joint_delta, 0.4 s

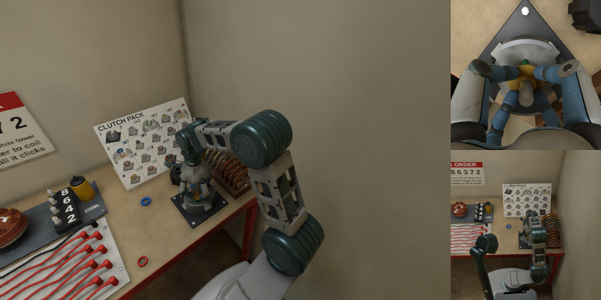R joints 87 -90 21 103 0 56 96, 454 -145 935, 0 0 -100, -5 -100 0, 40, tips 0 -29 157, 30 0 157, 0 30 158, -30 0 157. Torso joints 584. Base. Camera 4 107 1566, 57 -51 -64, -66 -75 0

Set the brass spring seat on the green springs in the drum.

R502497504502500493501485t500511496i481500492m500480492r518500493 B500500500
